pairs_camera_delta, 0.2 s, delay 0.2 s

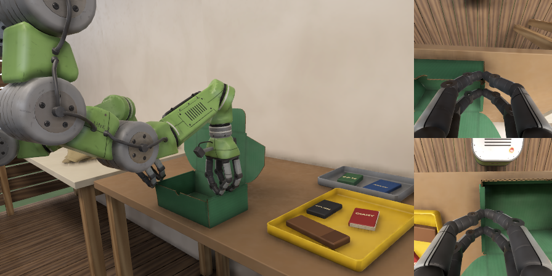R 48 140 893, 8 98 20, -68 -10 73, 0, tips 19 -3 145, 18 8 146, -18 6 147, -18 -5 146. L -164 132 1017, 34 84 43, -68 -10 72, 0, tips 18 5 146, 18 -8 146, -18 -7 146, -18 6 146. Base. Camera 406, -7 -98 -20

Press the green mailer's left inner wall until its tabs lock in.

R: position x=-1 y=+17 z=+2 rotation rx=-0.4 ry=+0.2 rz=+0.8 thumb thumb_x=+0 thumb_y=+19 thumb_z=-10 index index_x=+0 index_y=-29 index_z=-17 middle middle_x=+0 middle_y=-31 middle_z=-18 ring ring_x=+0 ring_y=+27 ring_z=-16 | L: position x=+8 y=+6 z=+8 rotation rx=+0.0 ry=+0.0 rz=+0.1 thumb thumb_x=+0 thumb_y=-2 thumb_z=-1 index index_x=+0 index_y=+3 index_z=-2 middle middle_x=+0 middle_y=+3 middle_z=-2 ring ring_x=+0 ring_y=-3 ring_z=-1 | base forward=+0 left=+0 turn_left=+0.0
